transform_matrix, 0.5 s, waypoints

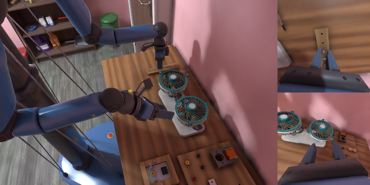R 428 -175 184, 78 9 -62, 39 -84 37, 51. L 482 232 44, 0 0 -100, 18 98 0, 19. Base. Camera 335 -557 768, 1 64 -76, 99 -11 -8
right matrix: 0.486 0.393 0.780 0.428 0.529 -0.843 0.095 -0.175 0.695 0.367 -0.618 0.184; gripper: 0.051
left matrix: -0.984 0.179 -0.003 0.482 0.179 0.984 0.000 0.232 0.003 -0.001 -1.000 0.044; gripper: 0.019
base: 0.000 0.000 0.000

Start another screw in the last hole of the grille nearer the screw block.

right matrix: 0.488 0.393 0.780 0.427 0.528 -0.844 0.095 -0.175 0.695 0.365 -0.619 0.184
left matrix: -0.984 0.179 -0.003 0.482 0.179 0.984 0.000 0.232 0.003 -0.001 -1.000 0.039
